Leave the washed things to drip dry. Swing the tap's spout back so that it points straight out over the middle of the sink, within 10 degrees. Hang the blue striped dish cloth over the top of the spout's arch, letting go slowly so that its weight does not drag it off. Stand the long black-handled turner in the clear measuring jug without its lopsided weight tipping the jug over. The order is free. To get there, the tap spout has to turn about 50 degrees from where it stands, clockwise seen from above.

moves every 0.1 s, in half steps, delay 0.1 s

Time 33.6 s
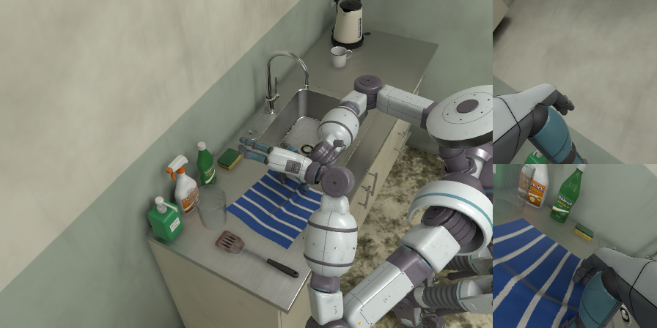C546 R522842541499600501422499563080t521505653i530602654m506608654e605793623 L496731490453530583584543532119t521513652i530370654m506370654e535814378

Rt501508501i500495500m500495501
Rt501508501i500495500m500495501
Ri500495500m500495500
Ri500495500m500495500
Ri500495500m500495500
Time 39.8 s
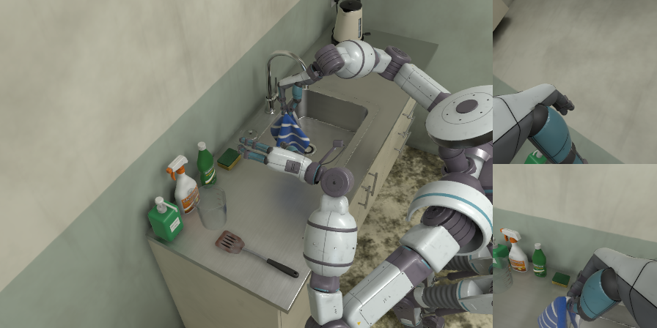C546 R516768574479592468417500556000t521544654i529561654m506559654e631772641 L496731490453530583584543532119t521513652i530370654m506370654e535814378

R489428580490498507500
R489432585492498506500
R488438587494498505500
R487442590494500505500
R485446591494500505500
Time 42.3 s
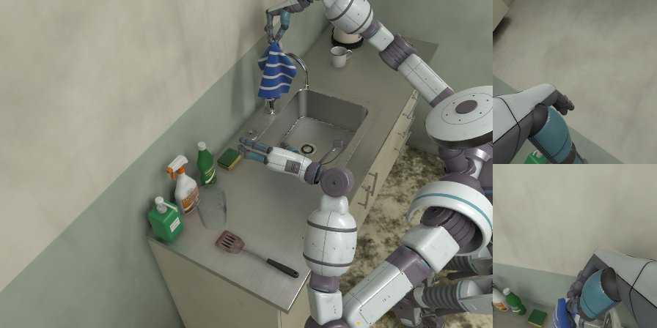C546 R507729630471584454415500553000t521544654i529561654m506559654e634759641 L496731490453530583584543532119t521513652i530370654m506370654e534814378

hold
R514500520
R526500541
R537502560
R542502566
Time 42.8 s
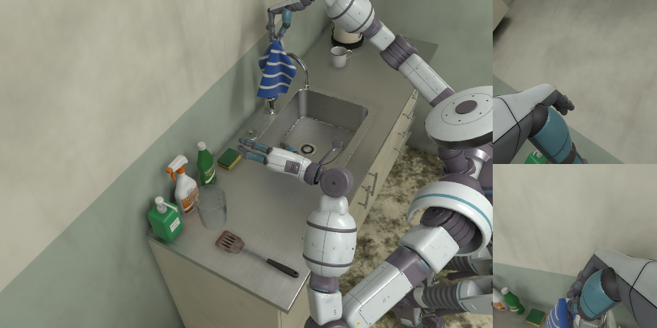C546 R510729635471584454415500553000t521544654i529561654m506559654e637760642 L496731490453530583584543532119t521513652i530370654m506370654e535814378

R546502571
R546502569e535498514
R544508570498500501500
R544514570496500502500
R543528568495500503500
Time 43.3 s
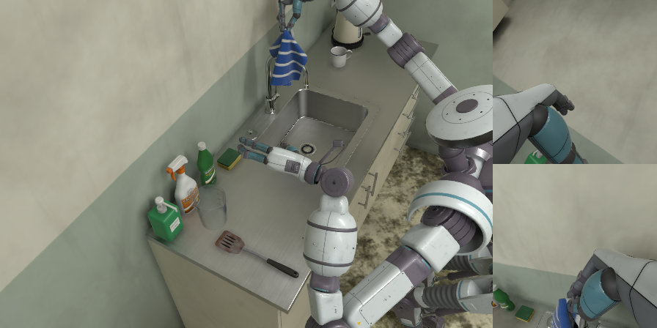C546 R522730654471583453415500553000t521544654i529561654m506559654e646762646 L496731490453530583584543532119t521513652i530370654m506370654e535814377

R540530567493500503500
R538542562493500503500
R536550554494500505500
R530562546494500505500e545540516
R525568539493500503500
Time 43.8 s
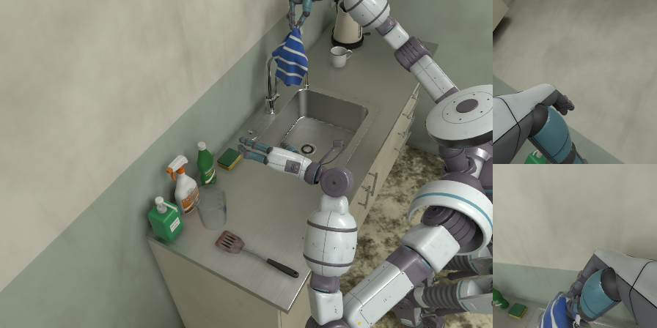C546 R531739669468580448415500553000t521544654i529561654m506559654e653769650 L496731490453530583584543532119t521513652i530370654m506370654e535814377

R518574529493500503500
R510578517494500505500
R504576509494500505500
R499568498493500503500
R495562489493500503500
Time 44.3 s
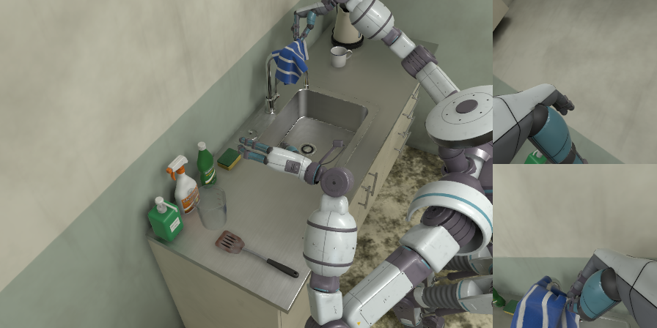C546 R535760675465574443415500553000t521544654i529561654m506559654e665785652 L496731490453530583584543532119t521513652i530370654m506370654e535814378

R490560483493500503500e521536501
R485558476493500503500e520534500
R481552474494500505500e515532500
R483546473495500504500
R485534478496500502500
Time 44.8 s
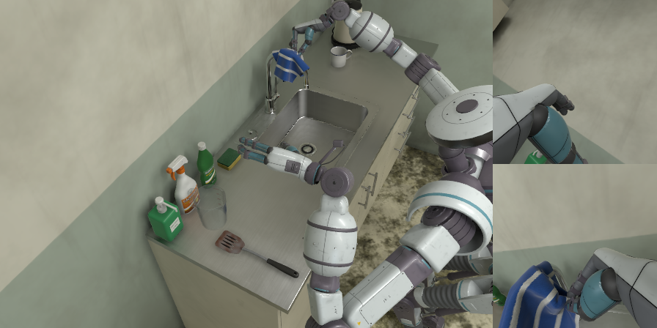C546 R532773670462570439415500553000t521544654i529561654m506559654e669792652 L496731490453530583584543532119t521513652i530370654m506370654e535814377

R491518486
R497506493498500501500
hold
hold
hold
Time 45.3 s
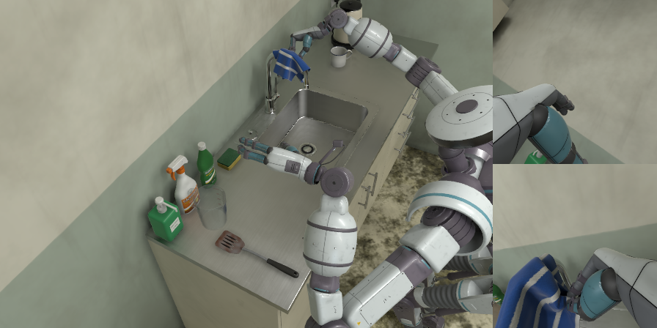C546 R530778667461568438415500553000t521544654i529561654m506559654e670795652 L496731490453530583584543532119t521513652i530370654m506370654e535814378

hold
hold
hold
hold
hold
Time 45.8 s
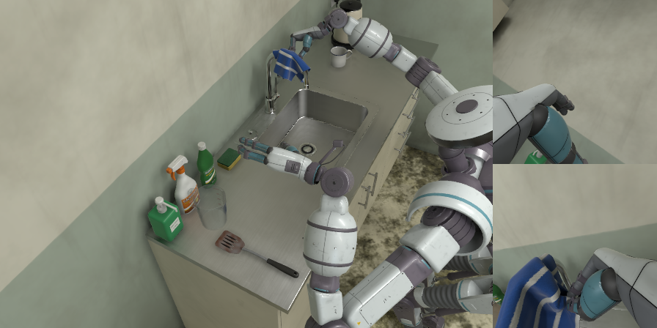C546 R530778667461568438415500553000t521544654i529561654m506559654e670795652 L496731490453530583584543532119t521513652i530370654m506370654e535814378

hold
hold
hold
hold
hold
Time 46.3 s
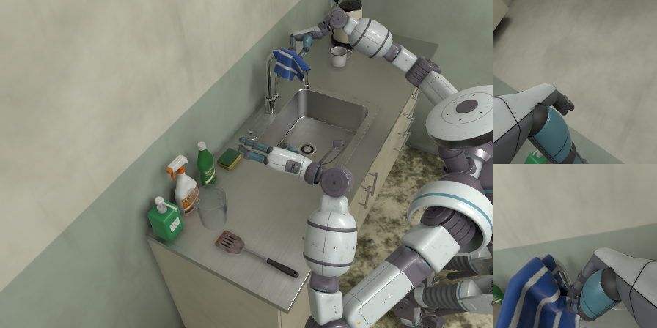C546 R530778667461568438415500553000t521544654i529561654m506559654e670795652 L496731490453530583584543532119t521513652i530370654m506370654e535814378

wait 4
R501502502t504528489i499484493m501496497
R501504502t501503498i501508501m500518502
R501504502t501474501i502536503m500543504
Rt502463500i503543500m500544501
Rt501464500i502535498
R501502502t500483499i501517497m500512497
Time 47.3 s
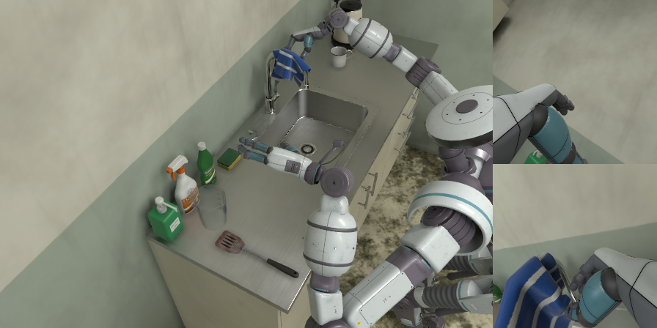C546 R530779667461568438415500553062t521518654i529598656m506601656e670796652 L496731490453530583584543532119t521513652i530370654m506370654e535814378

hold
R502502504i500502500
R509500514m500501500
R519496526
R527494534
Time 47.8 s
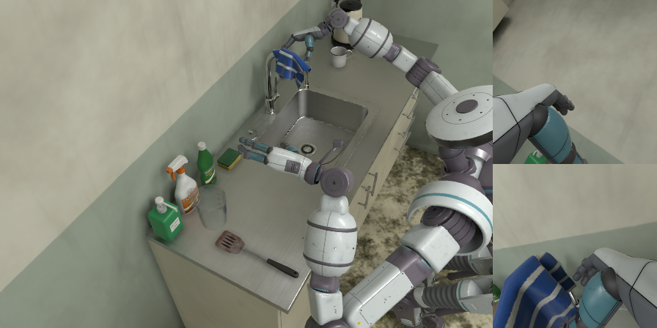C546 R532779669461568438415500553081t521507653i530608654m506608654e671796652 L496731490453530583584543532119t521513652i530370654m506370654e535814378

R532492531
R544488524
R558482515
R579474503e566490504
R593468496e585486502
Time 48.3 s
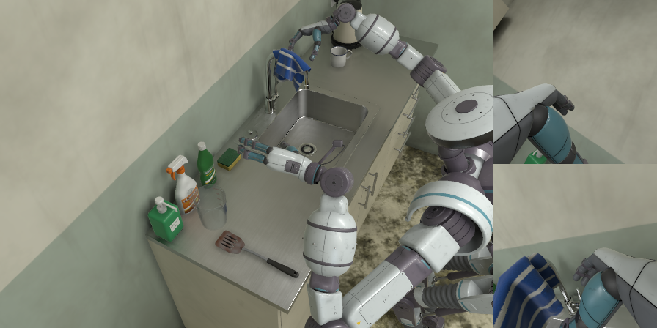C546 R543776676461568438415500553081t521507653i530608654m506608654e681794653 L496731490453530583584543532119t521513652i530370654m506370654e535814378

R597466490e584486500
R588472490e578488497
R565478494e560486496
R545486497
R521494497
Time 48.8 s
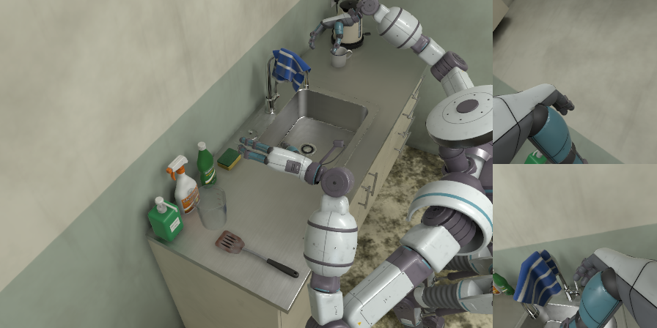C546 R565769674461568438415500553081t521507653i530608654m506608654e700791653 L496731490453530583584543532119t521513652i530370654m506370654e535814377

R506498499
hold
hold
hold
R500500500
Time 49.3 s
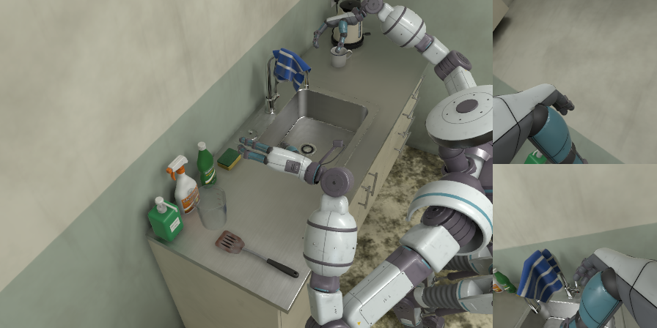C546 R567768674461568438415500553081t521507653i530608654m506608654e700791652 L496731490453530583584543532119t521513652i530370654m506370654e535814377

hold
hold
hold
L501512497496496495500t500499500i500501500m500501500
L501526493492492488500t500496501i500504501m500504500
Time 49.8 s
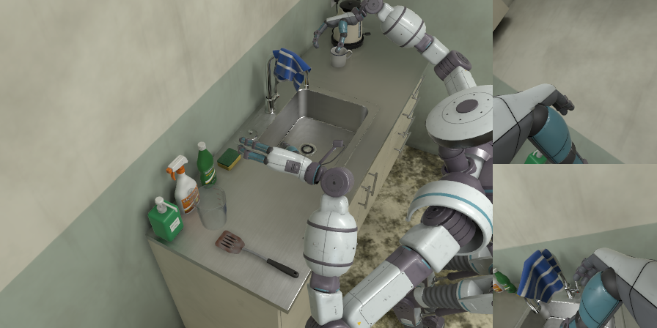C546 R567768674461568438415500553081t521507653i530608654m506608654e700791652 L496731490453530583584543532119t521513652i530370654m506370654e535813377

L500538491487488482500t500493501i500507501m500508500
L499548489485486476500t500491501i500509501m500510500e493470494
L498554486481484474500t500490500i500510500m500511500e489468501
L498556486480484472500t500489500i500510500m500511500e489464501
L499556487479482470500t500489500i500510500m500511500e491446491
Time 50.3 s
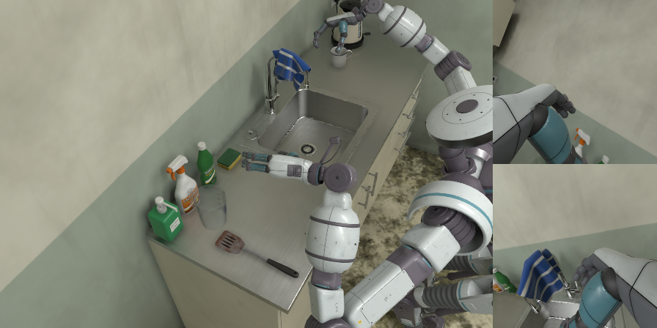C546 R567768674461568438415500553081t521507653i530608654m506608654e700791653 L495744486451549572587531538097t522501653i530384655m506383654e534806376

L500556487480482472500t500489500i500510500m500511500e499434483
L500556485478482473500t500489500i500511500m500511500e500438480
L498556486480484472500t500489500i500510500m500511500e498442492
L496558486479484470500t500490500i500510500m500510500e494450501
L496558486480484472500t500491500i500510500m500510500e491462509
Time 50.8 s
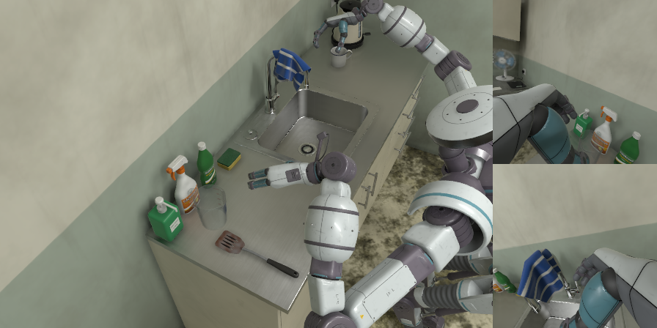C546 R567768674461568438415500553081t521507653i530608654m506608654e700791652 L495759482456570556587517547066t522486653i530399655m506399654e533793372

L497550488483486477500t500492500i500505500m500505500e493468508
L498544490486488480500t500498500i500505500m500505500e495472504
L499540489487488482500t500498500e501460497
L499542489487488482500i500503500m500501500e507446488
L499544487487488482500t500493499i500506499m500502499e511440486
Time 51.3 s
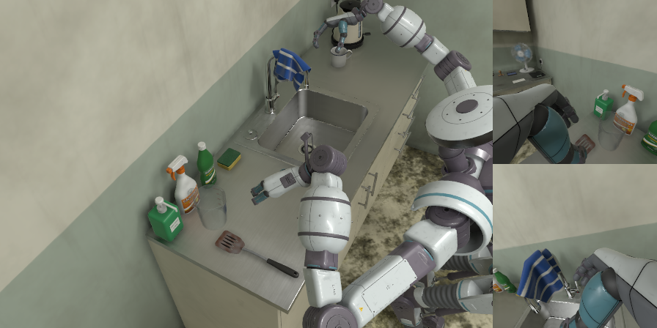C546 R567768674461568438415500553081t521507653i530608654m506608654e700791652 L495774478467586538582506557046t522476653i530410655m506410654e533780371

L498548486487488482500t500498500i500500499m499500500e509448487
Re498498501 L499554483487486482500i500499500m500500501e511452490
L500562480485486483500m500499500e511458490
L501568478485484483500e508462494
L502582471484480479500e506462499
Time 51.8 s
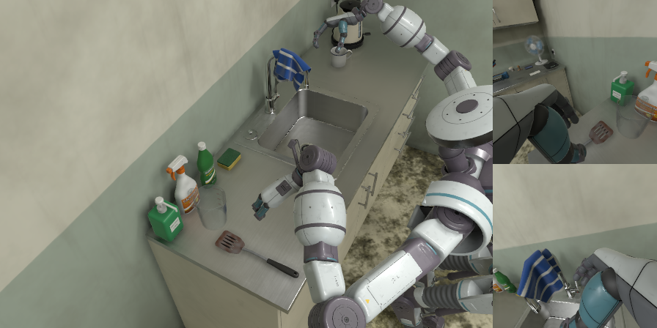C546 R567768674461568438415500553081t521507653i530608654m506608654e700791653 L495789473477594524574501567043t522474653i530410655m506410654e536768369

L502596466483478477500e504466500
L503602463482478480500e500478504
L505602463483480482500e498486505
L505596463483482483500e496494506
L504584467486482484500e493502508
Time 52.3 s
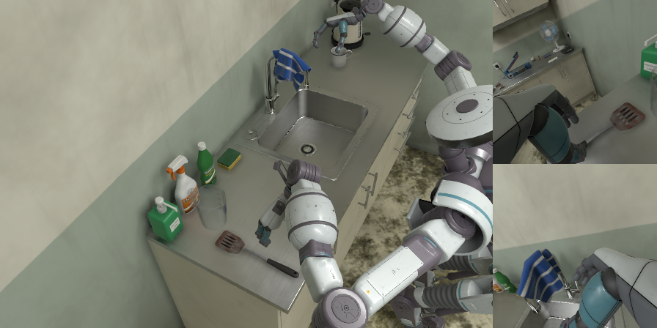C546 R567768674461568438415500553081t521507653i530608654m506608654e700791652 L497815462492599506560500580043t522474653i530410655m506410654e536763369

L504564476490486489500e493508508
L501544484492492493500e494502507
R500500500 L500522491496496497500
hold
L502498499500500500500
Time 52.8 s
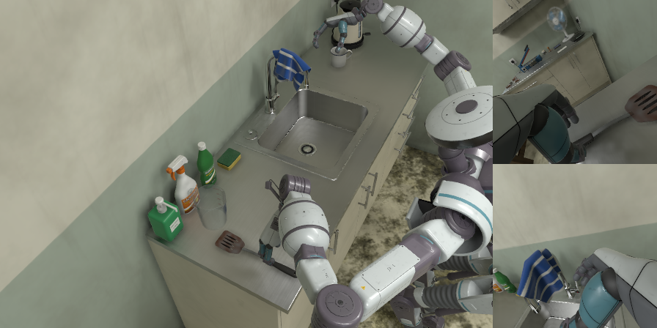C546 R566768674461568438415500553081t521507653i530608654m506608654e700791653 L498828457499600499553501585043t522474653i530410655m506410654e535764371

hold
L500500500
hold
L499510498
L497526495
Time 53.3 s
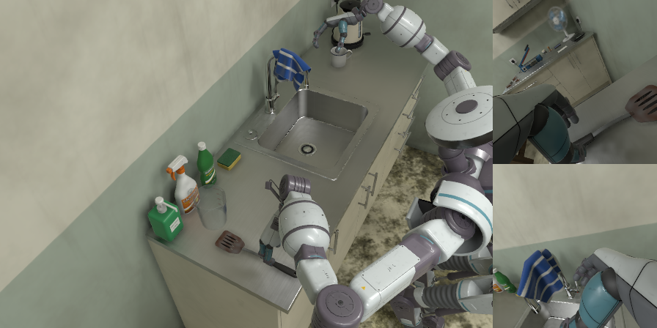C546 R567768674461568438415500553081t521507653i530608654m506608654e700791653 L498828457499600499553501585043t522474653i530410655m506410654e535764370

L498542490
L497552488
L497548493
L498540496
L500530500
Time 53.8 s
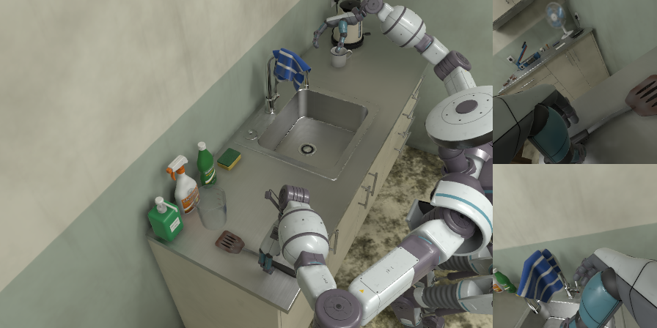C546 R567768674461568438415500553081t521507653i530608654m506608654e700791653 L497840455499600499553501585043t522474653i530410655m506410654e535768369

L500524500
L500516500
hold
hold
hold
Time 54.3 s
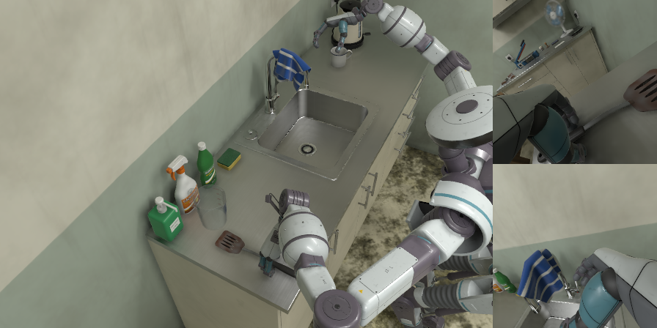C546 R567768674461568438415500553081t521507653i530608654m506608654e700791653 L497843455499600499553501585043t522474653i530410655m506410654e535769369

Lt500498500i500503500m500501500
Lt500495500i500505500m500504500
Li500505500
Lt500495500i500506500m500504501
Lt500495500i500506500m500504501
Lt500495500i500506500m500505500
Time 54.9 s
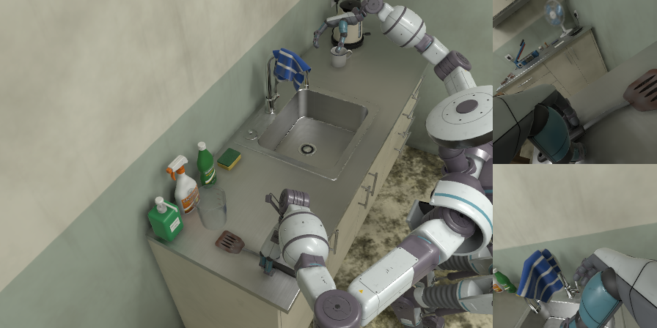C546 R567768674461568438415500553081t521507653i530608654m506608654e700791653 L497843455499600500553501585035t522472654i530417655m506414655e535769369

Lt500494500i500506500m500506500
Lt500493500i500506500m500506500
Lt500493500i500506500m500505500
Lt500492500i500506500m500506500
Lt500491499i500506500m500506500
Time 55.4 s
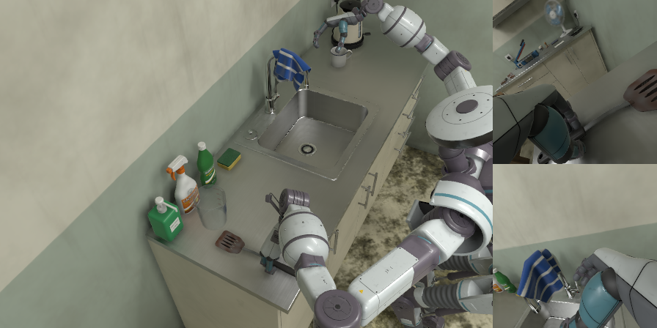C546 R567768674461568438415500553081t521507653i530608654m506608654e700791653 L497843455499600500553501585022t522467654i530427655m506423655e535769369

Lt500490499i500507500m500506500
Lt500495499i500501500m500506500
Lt500494498i500504498m500501499
Lt501484496i500510496m500503498
Lt502475493i500515495m500505497
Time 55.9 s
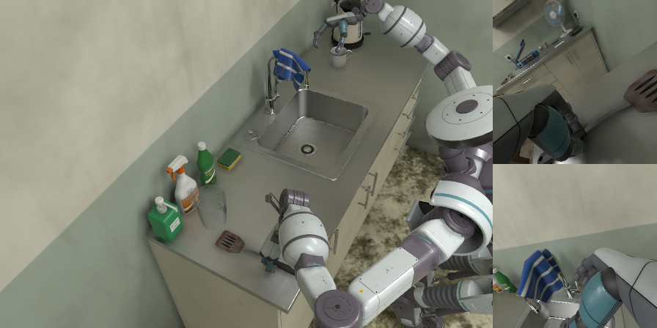C546 R567768674461568438415500553081t521507653i530608654m506608654e700791653 L497843455499600500553501585016t522466654i530430655m506428655e535769369

Lt502470490i499518493m501508496
hold
Lt503471491
Lt503472491
hold
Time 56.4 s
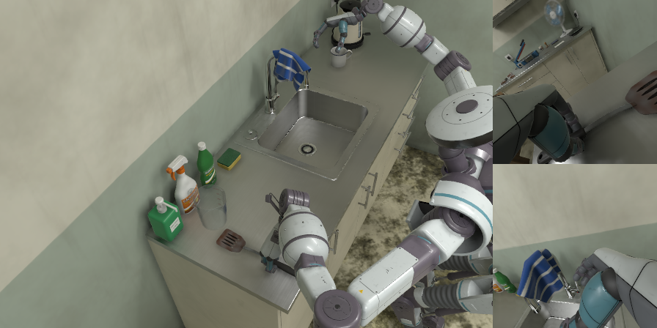C546 R567768674461568438415500553081t521507653i530608654m506608654e700791653 L497843455499600500553501585014t521464654i529431655m506428654e535769369

L498502496497502499500
L495490485496510497500
L489476472496516497500
L485460463496522495500e536498459
L483450459495524494500
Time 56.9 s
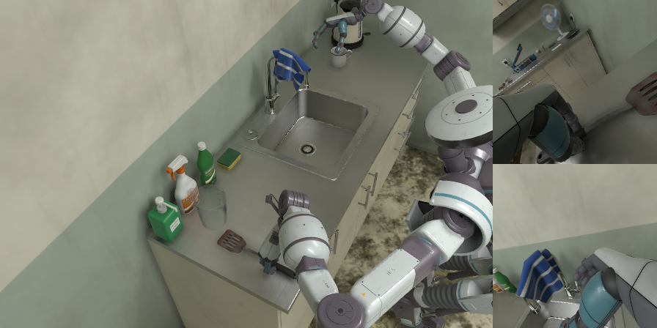C546 R566768674461568438415500553081t521507653i530608654m506608654e700791653 L495840451501600498560501580014t521464654i529430655m506428654e540770364

L479446459495526494500
L475448461494528496500
L472450464494528496500
L473446471491526495500
L470438474489528496500
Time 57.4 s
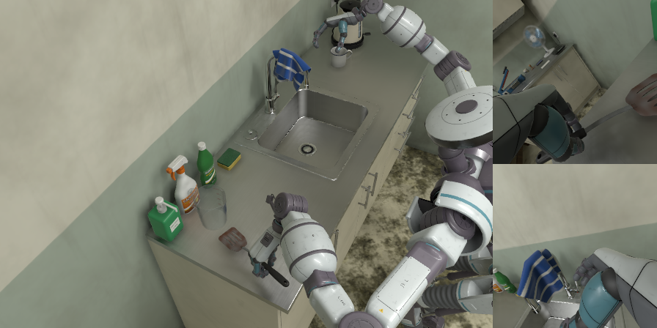C546 R567768674461568438415500553081t521507653i530608654m506608654e700791653 L489826441505599491578501563014t521464654i529430655m506428654e549773355

L465430481488532497500
L462426485485534496500
L460424490483534497500
L459424497484532499500
L459424502484532499500e484488514
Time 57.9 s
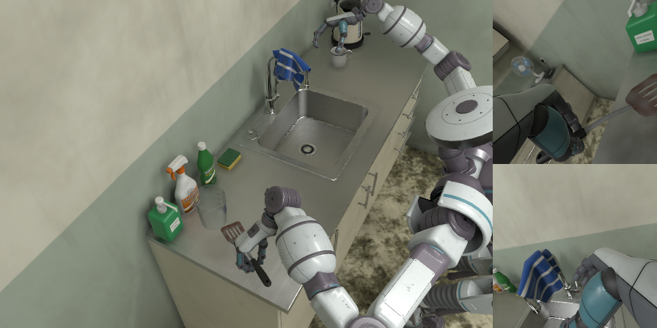C546 R567768674461568438415500553081t521507653i530608654m506608654e700791653 L480807436505597477593505537014t521464654i529430655m506428654e549770355

L457424507483534497500
L457426511485534496500
L457424516486534498500
L457424522484534499500
L459426530481534498500t504472491
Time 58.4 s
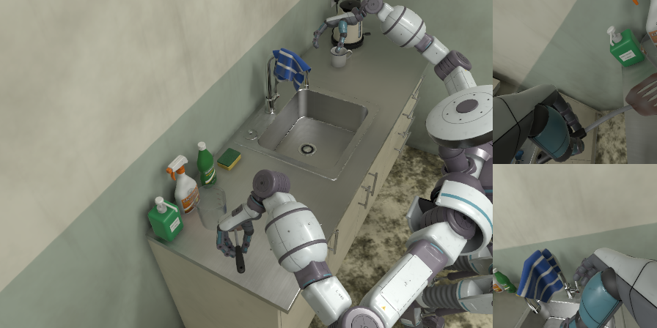C546 R567768674461568438415500553081t521507653i530608654m506608654e700791652 L468786438498592462600505507014t521464654i529430655m506428654e543764361

L456424538479532499500e471454542
L454426552476526500500e463440559
L453428564472520502500
L455436578469514504500
L454444586465508505500
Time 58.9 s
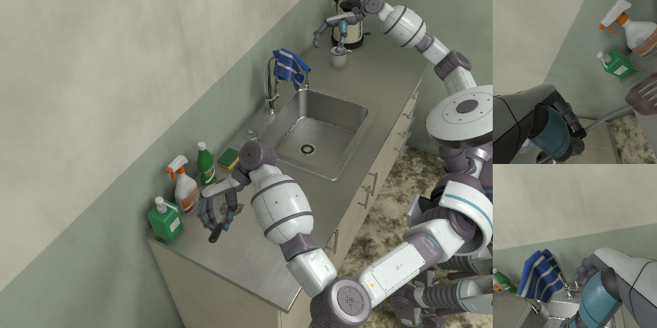C546 R567768674461568438415500553081t521507653i530608654m506608654e700791652 L456768448489584446599502483014t521464654i529430655m506428654e535753374

L455452592464504508500
L456458595464502508500e464430623
L458464599462500509500e473430627
L461464600463500511500
L463474597467500509500
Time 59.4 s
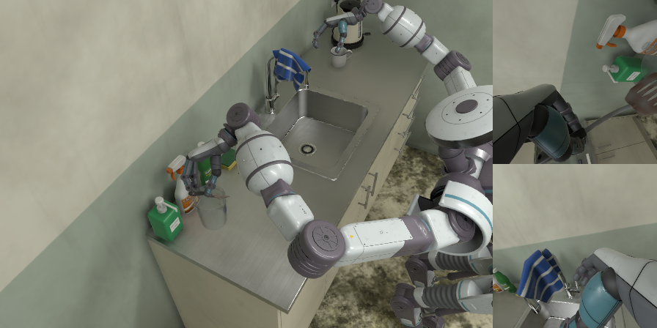C546 R567768674461568438415500553081t521507653i530608654m506608654e700791652 L443753473483558420598500480014t521464654i529430655m506428654e523733412

L466486584470502507500
L475506556478502506500
L487522528488502503500
L496518506
L500506500
